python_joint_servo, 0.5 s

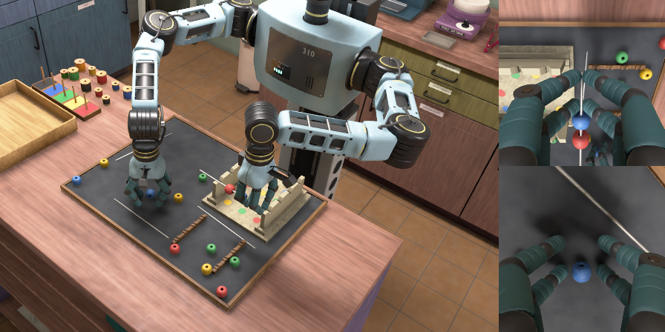R joints 97 18 -111 65 -76 72 -86, 585 -99 29, 5 4 -100, 64 -77 0, 32, tips 19 -24 131, 19 24 131, -19 24 131, -19 -24 131. L joints 95 37 -84 89 -88 101 51, 515 173 143, 0 5 -100, 100 0 0, 0, tips 19 8 131, 19 -8 131, -19 -8 131, -19 7 131. Torso joints 685. Base. Camera 1174 576 949, -62 -41 -67, -61 79 8
right.servo_j([1.700, 0.314, -1.943, 1.139, -1.320, 1.257, -1.496])
right.gripper.move(0.032)
right.move_thumb(0.019, -0.024, 0.131)
right.move_index(0.019, 0.024, 0.131)
right.move_middle(-0.019, 0.024, 0.131)
right.move_ring(-0.019, -0.024, 0.131)
left.servo_j([1.660, 0.653, -1.475, 1.550, -1.536, 1.759, 0.898])
left.gripper.move(0.000)
left.move_thumb(0.019, 0.008, 0.131)
left.move_index(0.019, -0.008, 0.131)
left.move_middle(-0.019, -0.008, 0.131)
left.move_ring(-0.019, 0.007, 0.131)
torso.move(0.685)
base.move(0.000, 0.000, 0.000)

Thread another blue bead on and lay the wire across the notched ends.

right.servo_j([1.702, 0.316, -1.943, 1.143, -1.321, 1.257, -1.495])
right.gripper.move(0.021)
right.move_thumb(0.019, -0.018, 0.131)
right.move_index(0.019, 0.019, 0.131)
right.move_middle(-0.019, 0.019, 0.131)
right.move_ring(-0.019, -0.019, 0.131)
left.move_thumb(0.019, 0.004, 0.129)
left.move_index(0.019, -0.003, 0.129)
left.move_middle(-0.019, -0.002, 0.128)
left.move_ring(-0.019, 0.002, 0.128)
